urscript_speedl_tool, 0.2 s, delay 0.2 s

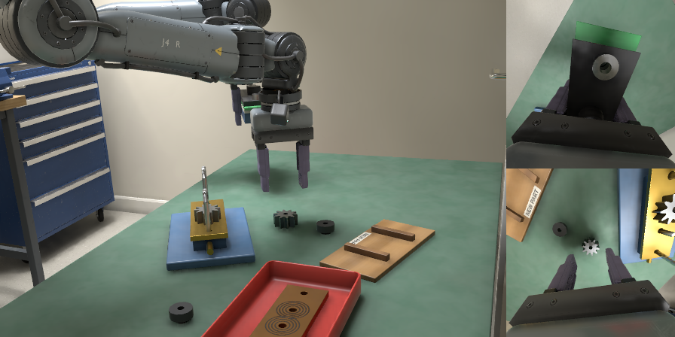R 33 298 900, 0 100 -1, -99 0 -12, 54. L -9 236 1138, 0 100 1, 99 0 10, 60. Base. Camera 1237, -2 29 96, 100 6 0

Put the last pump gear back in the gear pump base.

speedl(in_tool([0.001, -0.001, 0.002, 0.00, 0.00, 0.00]), a=5) # right
rq_move(109) # right
speedl(in_tool([0.000, 0.000, 0.000, 0.00, 0.00, 0.00]), a=5) # left
rq_move(118) # left
set_base([0.000, 0.000, 0.00])
